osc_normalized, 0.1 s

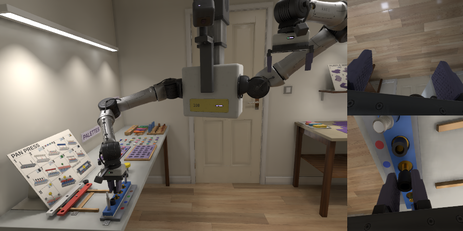R 495 -310 866, 0 0 -100, 36 -93 0, 21. L 342 336 1347, 0 0 -100, 0 -100 0, 94. Base. Camera 1069 288 1333, -88 -44 -19, -44 90 -5

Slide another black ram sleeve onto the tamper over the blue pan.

[0.000, 0.001, -0.022, 0.000, 0.000, 0.000, 0.66, 0.000, 0.000, 0.000, 0.000, 0.000, 0.000, -1.00, 0.000, 0.000, 0.000]
